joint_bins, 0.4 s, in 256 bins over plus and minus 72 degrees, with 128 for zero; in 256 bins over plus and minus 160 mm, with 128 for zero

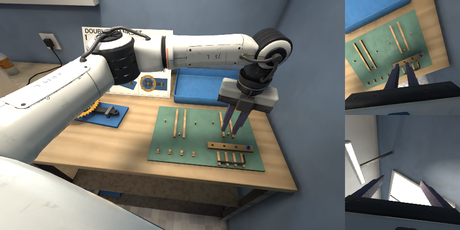R joints 167 -6 147 8 88 57 -124, 385 -15 1883, 63 71 32, 44 2 -90, 128. L joints 89 4 -87 73 -91 94 71, 484 -30 971, 0 1 -100, 3 -100 -1, 22. Torso joints 391. Base. Head 22 48. Camera 143 30 1359, 62 26 -74, 38 -92 0

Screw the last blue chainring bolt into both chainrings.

128 128 128 127 128 128 129 255 126 99 126 89 126 124 138 44 128 128 128 128 128 128
